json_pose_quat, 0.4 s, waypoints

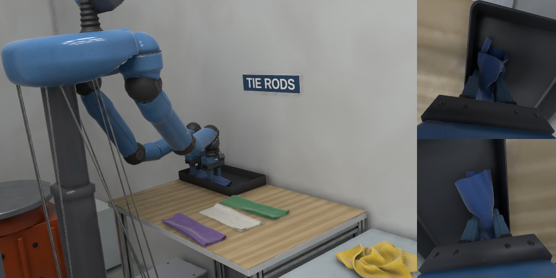R 565 102 887, 0 0 -100, -100 1 0, 30. L 564 226 887, 0 0 -100, 100 0 0, 34. Base. Camera -689 -1557 1544, 59 78 -22, 78 -61 -9
{"right": {"position": [0.565, 0.102, 0.887], "rotation": [0.000, 0.704, -0.710, -0.001], "gripper": 0.030}, "left": {"position": [0.564, 0.226, 0.887], "rotation": [0.001, 0.709, 0.705, 0.001], "gripper": 0.034}, "base": [0.000, 0.000, 0.000]}

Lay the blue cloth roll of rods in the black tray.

{"left": {"position": [0.565, 0.226, 0.887], "rotation": [0.002, 0.709, 0.705, 0.001], "gripper": 0.030}}
